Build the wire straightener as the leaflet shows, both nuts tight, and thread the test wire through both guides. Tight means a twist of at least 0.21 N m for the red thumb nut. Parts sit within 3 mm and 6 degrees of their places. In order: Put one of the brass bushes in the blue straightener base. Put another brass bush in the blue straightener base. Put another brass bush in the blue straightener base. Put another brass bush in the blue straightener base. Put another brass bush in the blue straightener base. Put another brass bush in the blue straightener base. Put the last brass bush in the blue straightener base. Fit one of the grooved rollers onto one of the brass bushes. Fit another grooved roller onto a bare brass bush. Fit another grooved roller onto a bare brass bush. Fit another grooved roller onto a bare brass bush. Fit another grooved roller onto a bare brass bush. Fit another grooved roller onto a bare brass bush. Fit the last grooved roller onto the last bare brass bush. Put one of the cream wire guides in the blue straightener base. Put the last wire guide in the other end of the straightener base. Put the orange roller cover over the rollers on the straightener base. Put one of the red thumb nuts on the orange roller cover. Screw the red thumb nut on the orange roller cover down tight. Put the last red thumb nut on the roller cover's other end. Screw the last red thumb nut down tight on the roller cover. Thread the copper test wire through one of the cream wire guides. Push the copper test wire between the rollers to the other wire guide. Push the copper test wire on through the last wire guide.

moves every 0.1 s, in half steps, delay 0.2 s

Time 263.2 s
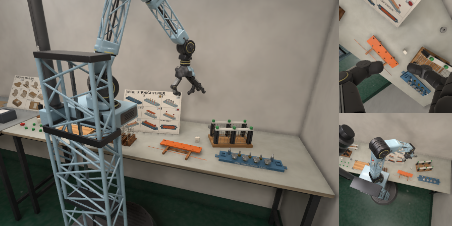C521 R513585556501600500591499541048t500463657i530625657m500534660r470624657e443436508

R446500536500518502500
hold
hold
hold
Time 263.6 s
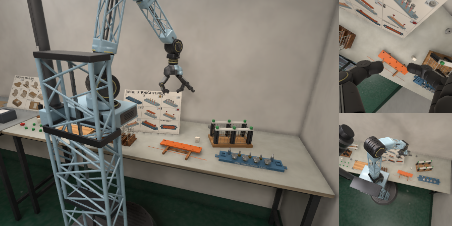C521 R501585564500600500596500527048t500463657i530625657m500534660r470624657e438435508

hold
hold
hold
hold
